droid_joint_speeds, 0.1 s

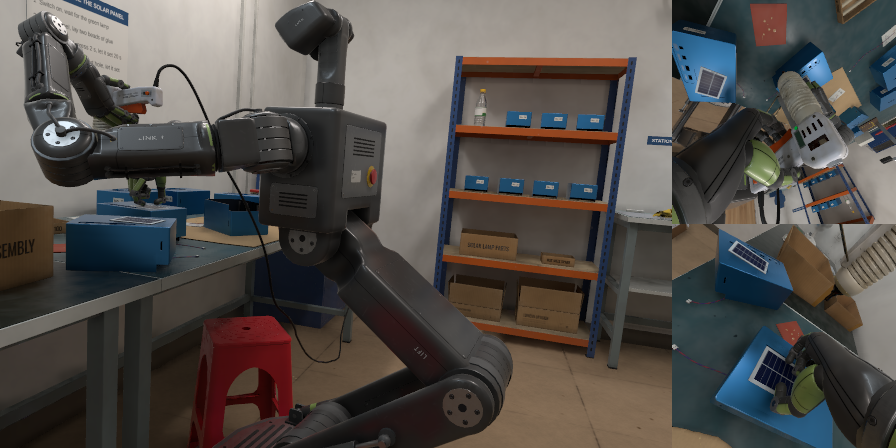R joints 81 19 -71 74 101 -73 -39, 518 14 811, -1 0 -100, -1 100 0, 19, tips 16 23 106, 17 71 108, 6 43 74, -10 40 66, -22 39 59. L joints 76 45 -31 88 121 -100 147, 460 153 1061, -2 -100 3, 6 2 100, 51, tips 15 -14 124, 21 -80 125, 4 -79 126, -13 -79 122, -27 -88 109. Torso joints 231. Base. Camera -469 999 965, 41 -90 -12, -90 -42 7

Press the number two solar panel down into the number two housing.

[-0.03, 0.03, -0.01, 0.05, -0.02, 0.02, 0.02, 0.79, 0.000, 0.000, 0.000, 0.000, 0.000, 0.000, 0.000, 0.000, 0.000, 0.000, 0.000, 0.000, 0.000, 0.000, 0.000, 0.00, 0.00, 0.00, 0.00, 0.00, 0.00, 0.00, 0.63, 0.000, 0.000, 0.000, 0.000, 0.000, 0.000, 0.000, 0.000, 0.000, 0.000, 0.000, 0.000, 0.000, 0.000, 0.000, 0.000, 0.000, 0.000, 0.00]
